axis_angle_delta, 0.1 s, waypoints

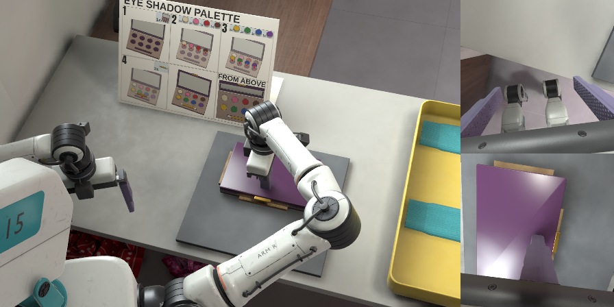R 419 -450 51, 0 0 -100, -90 43 0, 0. L 367 -66 137, 0 0 -100, 0 -100 0, 128. Base. Camera -409 -333 1404, 57 -3 -82, -14 -99 -7

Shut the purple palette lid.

right position: 0.0 0.0 0.8; rotation: -0.46 -0.88 0.07 0.8
left position: 0.0 0.0 0.0
